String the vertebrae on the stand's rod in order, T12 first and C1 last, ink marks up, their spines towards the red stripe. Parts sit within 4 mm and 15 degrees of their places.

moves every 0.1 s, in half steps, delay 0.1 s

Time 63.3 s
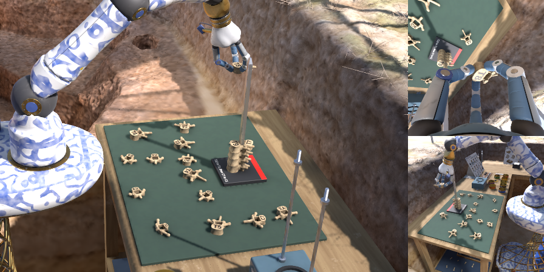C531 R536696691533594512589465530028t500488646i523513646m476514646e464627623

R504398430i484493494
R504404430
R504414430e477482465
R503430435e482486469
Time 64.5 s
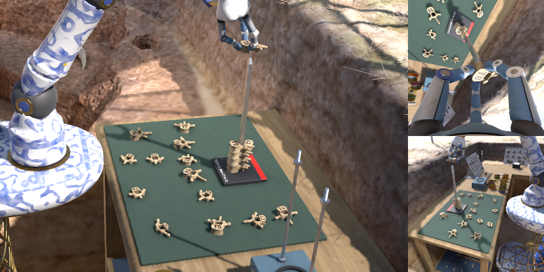C531 R538666658533594510590465525028t500488646i522513646m476513646e449615607

Rt500509496i485492493m516493494
hold
hold
R499514502499502502500
R497528501497502505500
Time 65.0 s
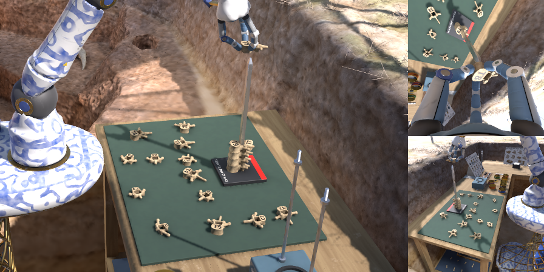C531 R538666658533594510590465525028t500488646i522513646m476514646e449615607

R497536501
R499538502
R499540502
R500546500
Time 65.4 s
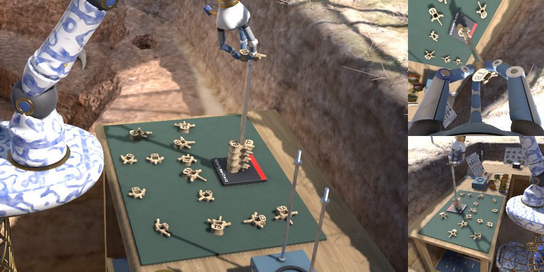C531 R538674658531595508591468524028t500488646i522513646m476514646e450616607

R500562500
R500580500e515510488
R500594500
R501602498
